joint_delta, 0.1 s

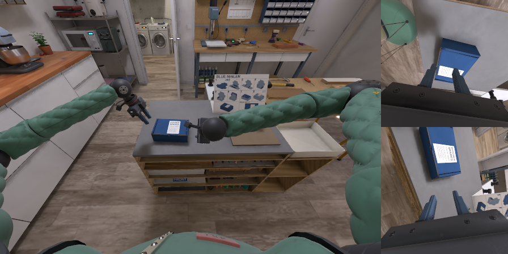R joints 89 43 -106 141 -147 77 17, 591 -52 943, 64 21 -74, 77 -6 64, 40. L joints 59 56 -60 113 90 -83 -43, 703 231 936, -3 -38 -93, 100 -8 0, 40. Torso joints 667. Base. Camera 144 -1 1428, 70 -2 -71, -3 -100 0

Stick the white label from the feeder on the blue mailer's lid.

done
